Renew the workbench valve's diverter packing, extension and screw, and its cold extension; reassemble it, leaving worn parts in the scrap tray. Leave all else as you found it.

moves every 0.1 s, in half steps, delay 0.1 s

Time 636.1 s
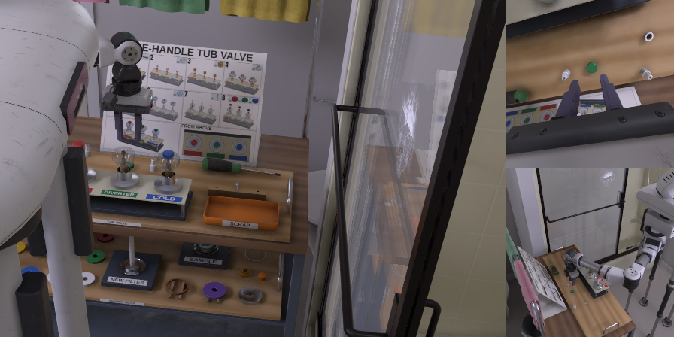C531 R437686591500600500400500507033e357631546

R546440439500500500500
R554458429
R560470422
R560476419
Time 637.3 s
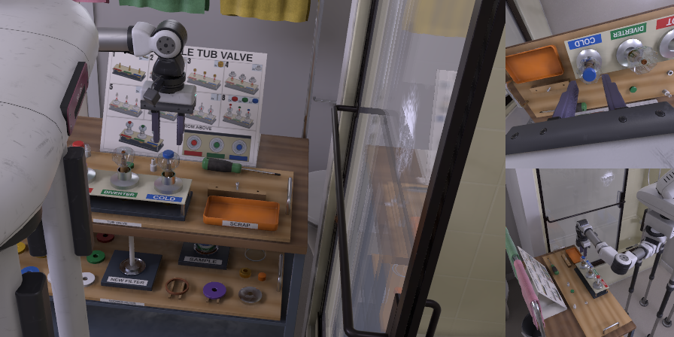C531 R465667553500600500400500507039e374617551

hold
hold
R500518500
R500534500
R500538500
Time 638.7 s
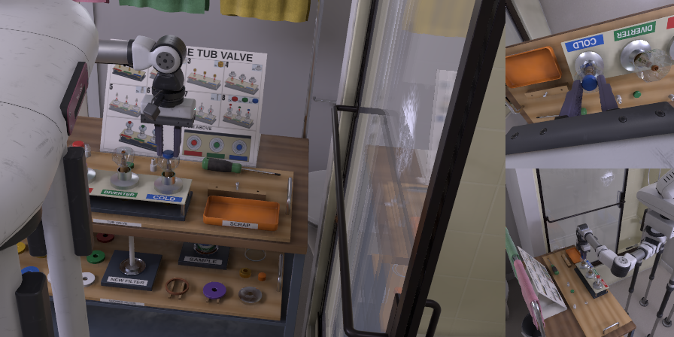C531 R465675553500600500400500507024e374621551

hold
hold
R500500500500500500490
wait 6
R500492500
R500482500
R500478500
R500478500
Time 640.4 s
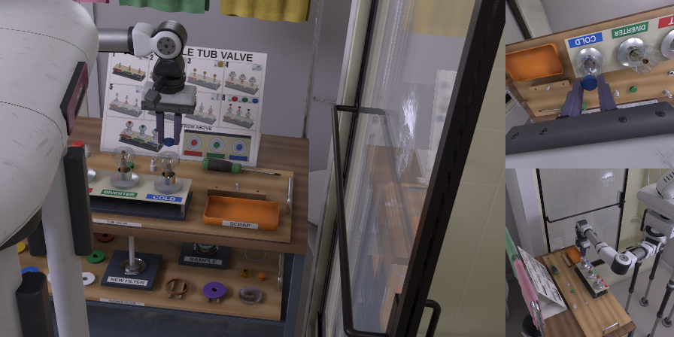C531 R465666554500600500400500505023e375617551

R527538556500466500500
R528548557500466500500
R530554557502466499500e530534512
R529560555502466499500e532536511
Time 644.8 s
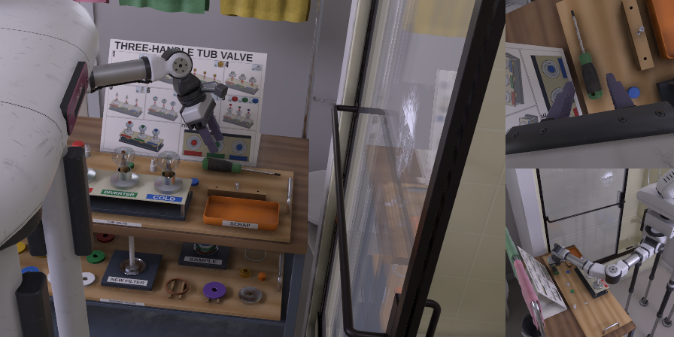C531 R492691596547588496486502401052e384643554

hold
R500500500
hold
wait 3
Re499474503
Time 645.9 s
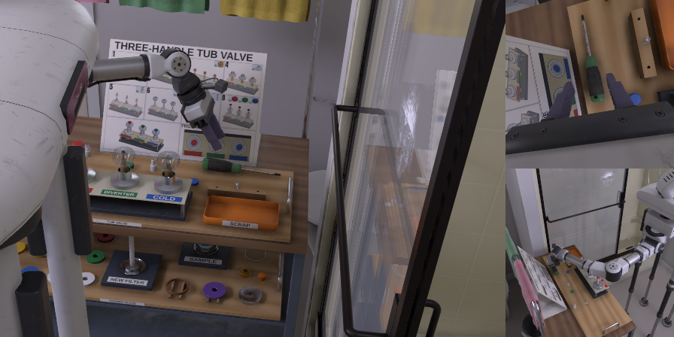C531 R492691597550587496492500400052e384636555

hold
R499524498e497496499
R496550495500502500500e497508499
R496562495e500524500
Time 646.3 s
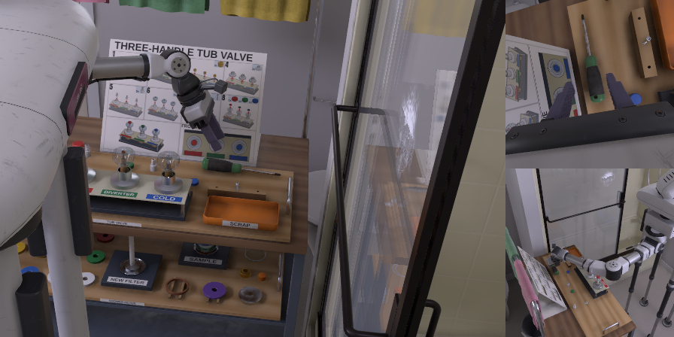C531 R492693597550587496492500400052e384635555

R497564499
R498554501
R500540500
R500522500500500500500
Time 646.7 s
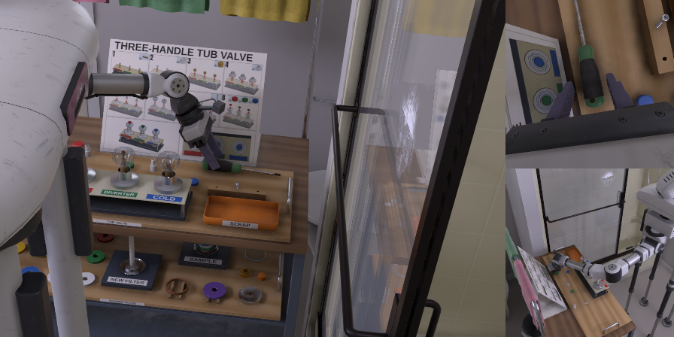C531 R492706596550587495490500400052e384641554

hold
hold
R498500501500500500497
hold
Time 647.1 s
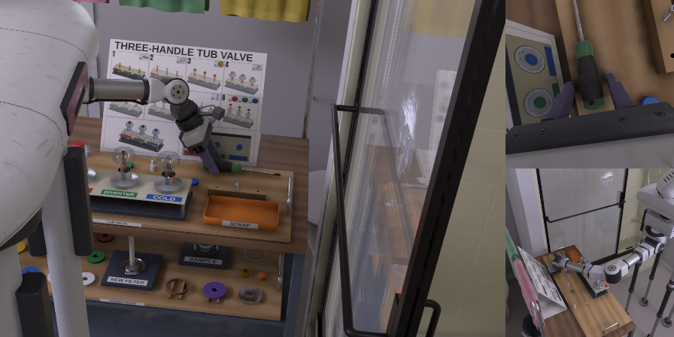C531 R492708596550587495490500400052e384642554

R500500500
R502498499500500500497
hold
R500500500500500500497
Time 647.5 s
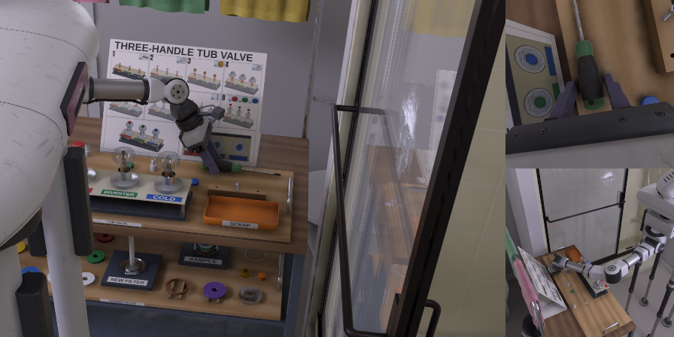C531 R492708596550587495490500400046e384642554

hold
R500500500500500500497
R500500500
R500500500500500500497
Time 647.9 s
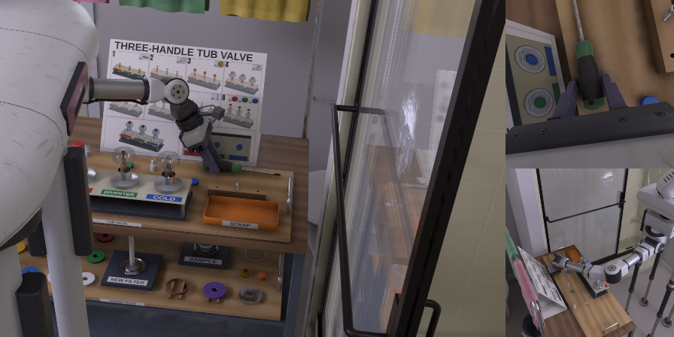C531 R492708596550587495490500400040e384642554

hold
R500500500500500500497
hold
R500500500500500500497
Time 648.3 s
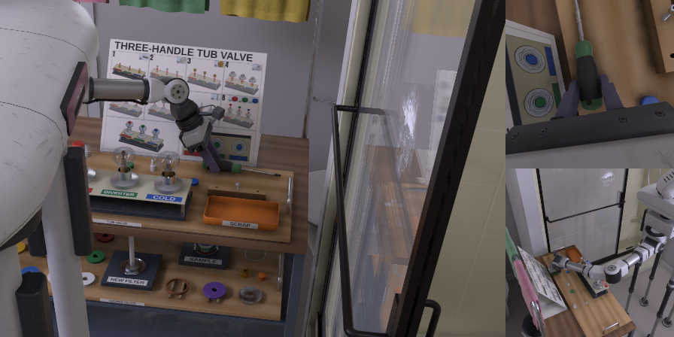C531 R492708596550587495490500400033e384642554

hold
R500500500500500500497
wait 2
R500476500
R500448500503502501500
R503422501513512503500
R504410500522524509500
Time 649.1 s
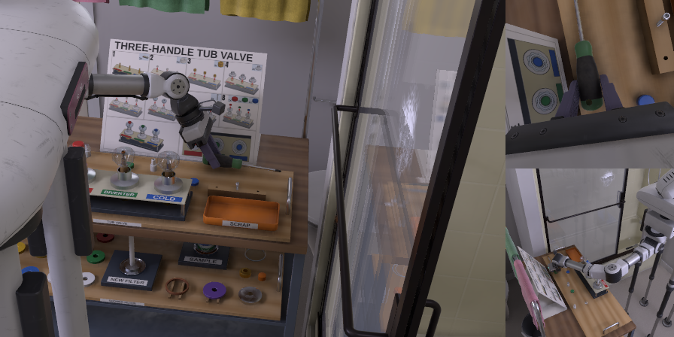C531 R492703596550587495490501401033e384639555

R511416499537542517500
R513432500552556524500
R515450499554564529500
R516464501553566534497
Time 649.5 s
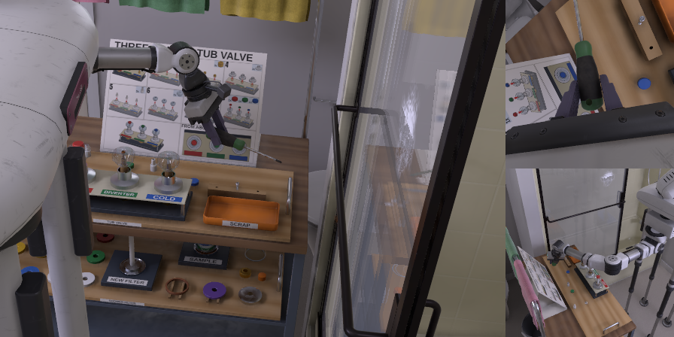C531 R493686597540592507461524411033e387625555

R516472501550568538500
R514472502546568540500
R514470502542566544500
R516470501537566549500
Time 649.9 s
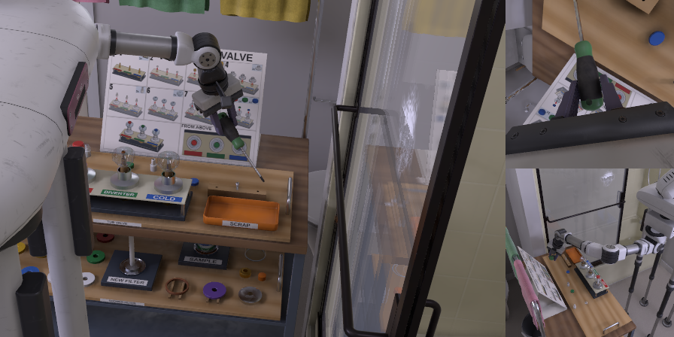C531 R497679597523594527417533455033e397614553

R514472497534562550500
R512476492527552545500
R505486473509532527500e519498497
R498494456490512512500e498514505
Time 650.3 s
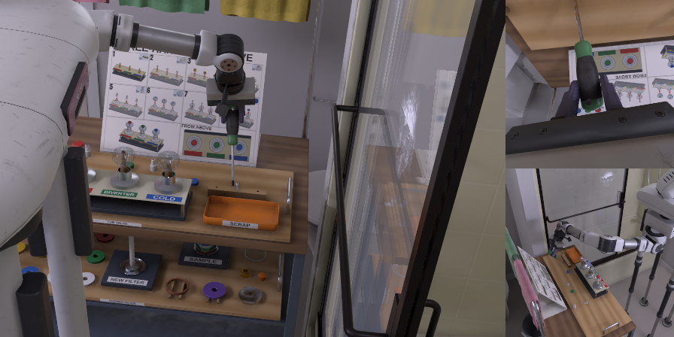C531 R500673595505589545400502506033e409606550

R496494451475502503500
R498488450468500502500
R499488462471500501500
R500490473479500502497
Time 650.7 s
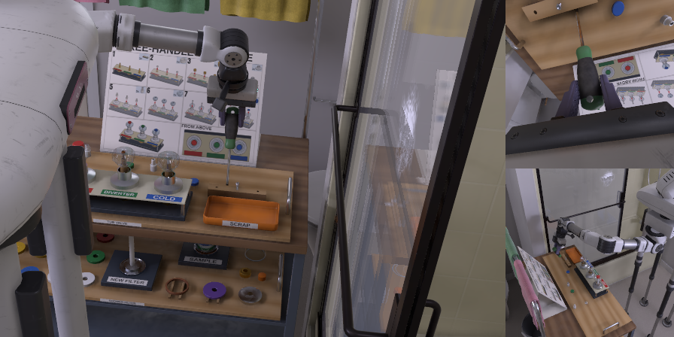C531 R499671585503596529400500509032e408608551

R497494475479500502500
R498492468476500501497
R498492468476500501500
R499494467479500502500
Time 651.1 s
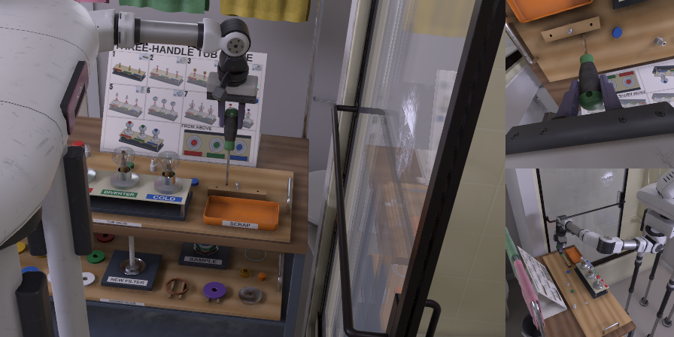C531 R499669580502599515400500509032e409609551

R497496462481500503500
R496496460483500502500
R498498474489500501500
hold
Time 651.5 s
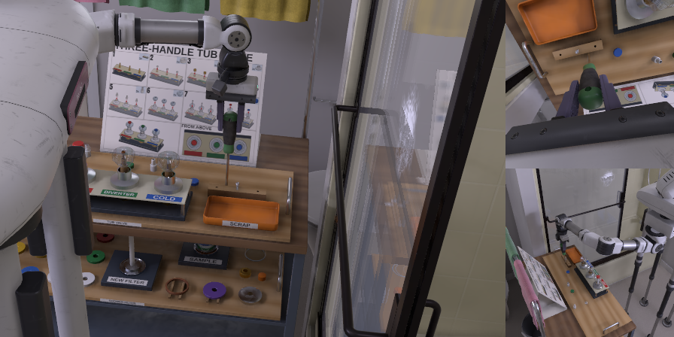C531 R498668573500600502400500509032e409610551

hold
R499500498
R499500498497500499497
hold
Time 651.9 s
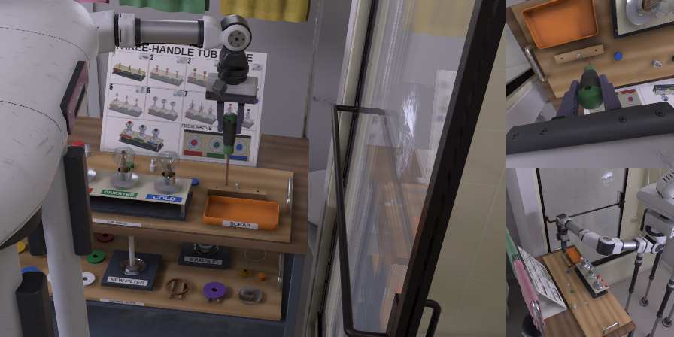C531 R498668572500600501400500509031e409611551

hold
hold
R501500497498500501500
hold
hold
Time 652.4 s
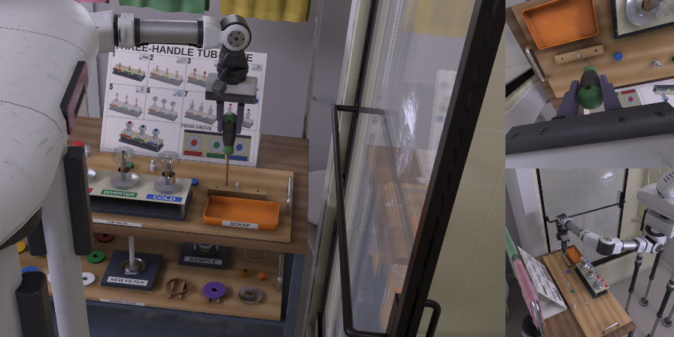C531 R498668571500600500400500509031e409611551

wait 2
R498502496
R500504496
R499508498
R500510500
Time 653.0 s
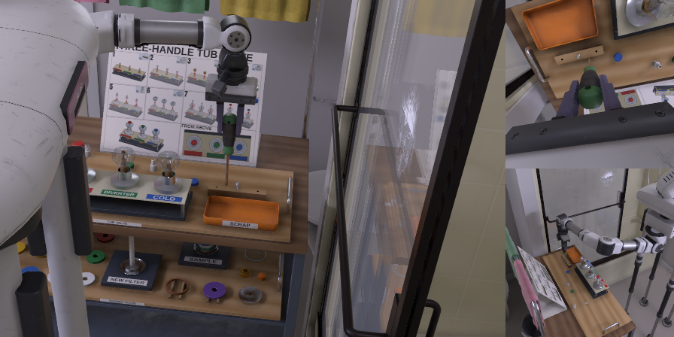C531 R498669571500600500400500509031e409611552

R501510502
R500500500
hold
hold
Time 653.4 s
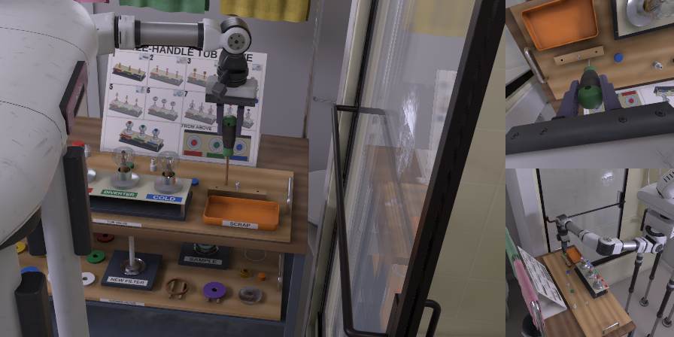C531 R498670571500600500400500509031e409611552

hold
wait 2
R500500500498500501490
R500500500498500501490
R500500500500500500490
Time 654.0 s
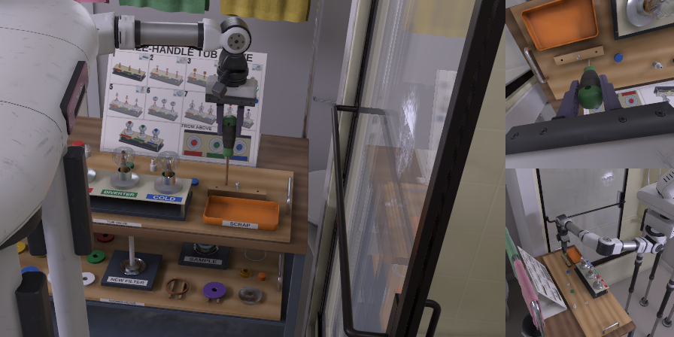C531 R498670571500600500400500509031e409611552

hold
hold
hold
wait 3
R499474498
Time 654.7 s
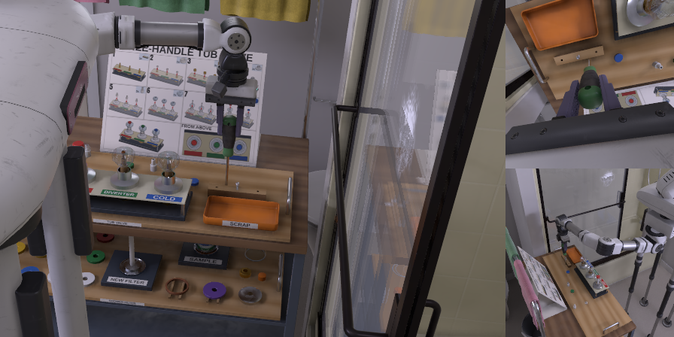C531 R498670571500600500400500509031e409611552

R499444498
R499416498
R499402498
R495396498500504500500
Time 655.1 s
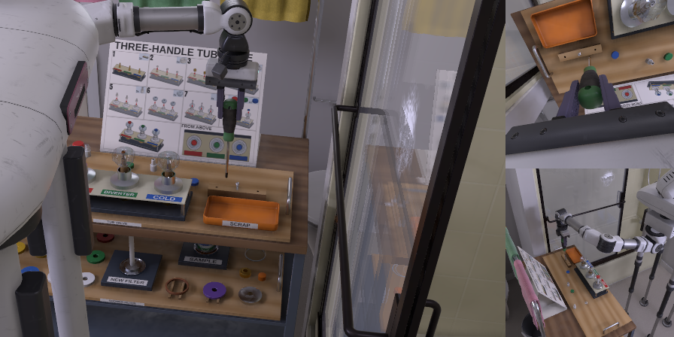C531 R498656571500600500400500509031e409607550

R485398496500508500500
R459410489500520500500
R435426481500532500500
R414452475500540500500
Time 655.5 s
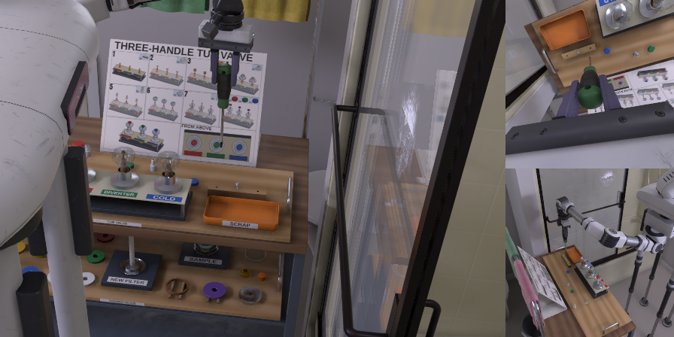C531 R492636569500600500402500520031e407598547

R404476473498546501500
R398490470498550501500
R396496469498552501500
R396496469498552501500e399512485
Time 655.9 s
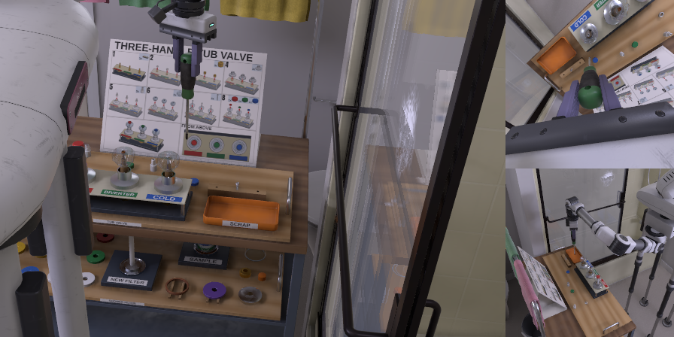C531 R471630564500600500414500552031e388596546

R396496471498550501500
R399496472498550501500
R406496473498546501500
R425498479500536500500
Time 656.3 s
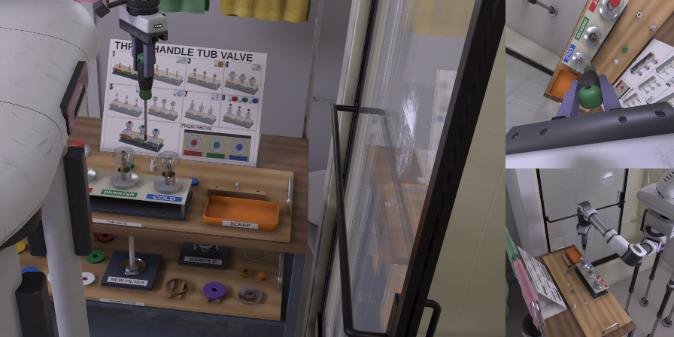C531 R449629558500600500439500579031e367600543

R448498485500526500500
R474500493498514501500
hold
hold
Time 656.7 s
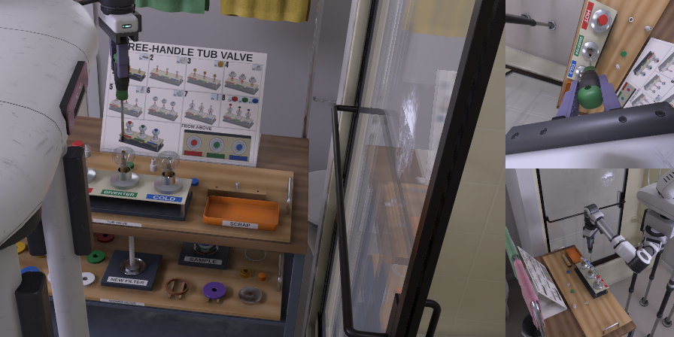C531 R439629555500600499453501588031e357604540

hold
hold
R500510500502500499500
R499520498
R497524499
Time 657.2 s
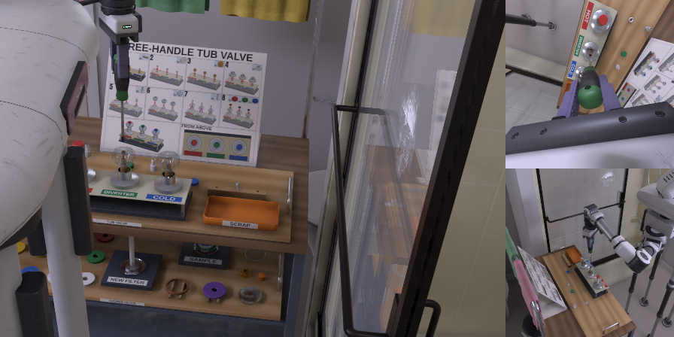C531 R440630555500600500453500588031e357605540

R498522501
R501520502
R502516499
R500512500500492500500
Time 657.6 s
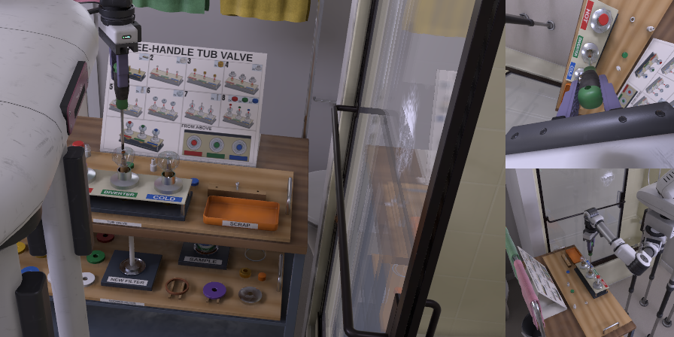C531 R439635555500600500453500588031e355608541

R500510500500478500500
R500508500500442500500e490474485
R502508499500408500500e489458477
R502508499498390501500e490452471
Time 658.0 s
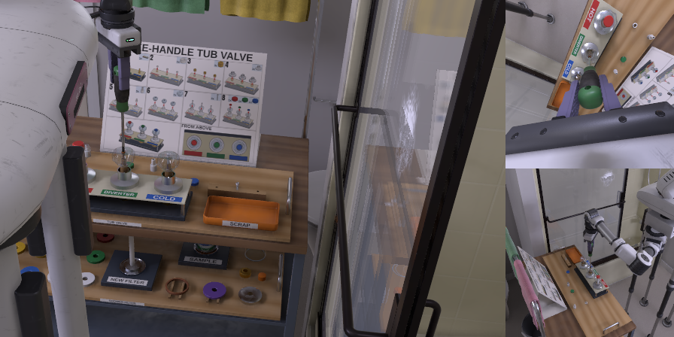C531 R439636555500600501435500576031e354605539

R502508499498386501500e494450470
R502508499498384501500e497474484
R502508499498384501500e498492496
R500506500500386500500e500500500
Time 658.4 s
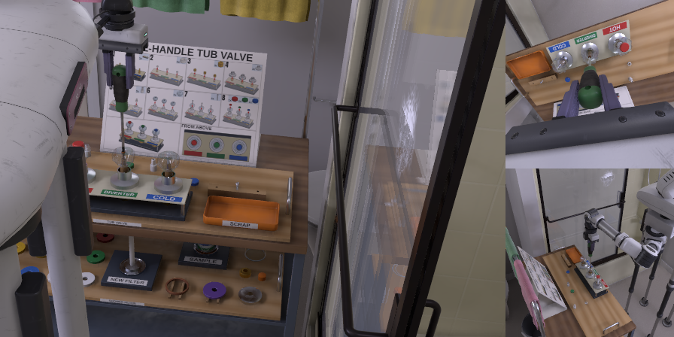C531 R440636555500600501400500504031e353596534

R500506500499386498500e498504501
R501506502497384499500e499500498
R503506501498384501500e501502502
R503506501500386500500e501504502
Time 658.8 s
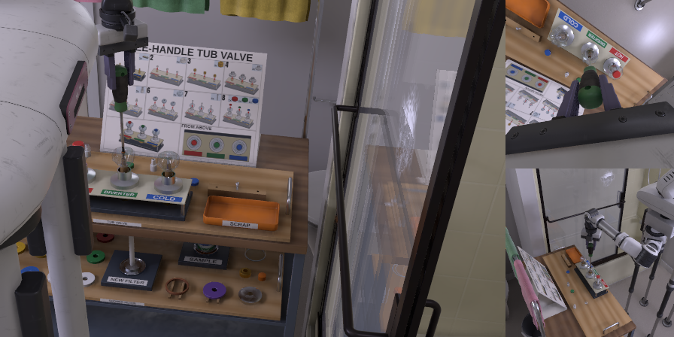C531 R440636555500600500439500421031e353595534

R500506500500386500500e497500499
R501506502499386498500e496506502
R501506502499386498500e498512505
R501506502500386500500e497502499
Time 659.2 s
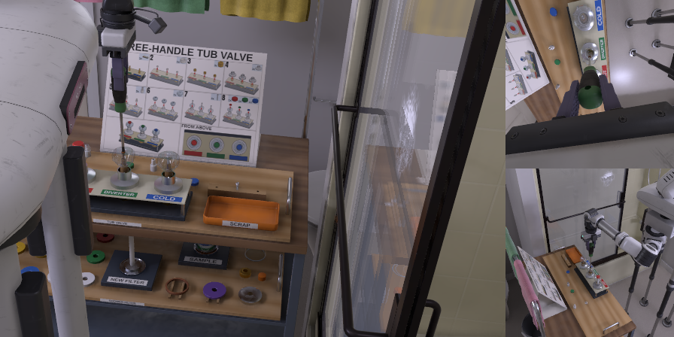C531 R440636555500600501508501400031e353595534

R501506502500384500500e498502501
R500506500500384500500e496506502
R498506501500386500500e497502499
R498506501500386500500e497502499
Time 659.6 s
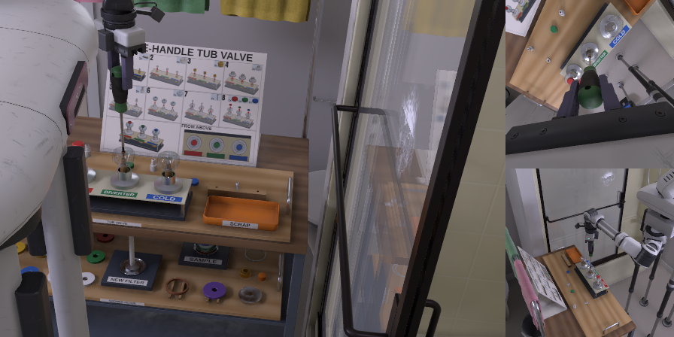C531 R440636555500600500580500440031e354595534

R498506501500386500500e497502499
R500506500500386500500e497502499
R500506500500384500500e497508504
R498506501500384500500e497500499
